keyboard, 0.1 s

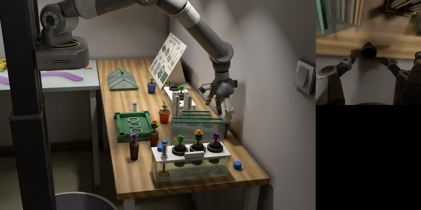R 298 624 1424, 13 99 4, -20 -1 98, 72, tips 0 -50 176, 30 124 157, 0 46 178, -30 122 160. Base. Camera 734, 1 38 93, 100 -2 0

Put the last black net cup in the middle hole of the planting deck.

> x1
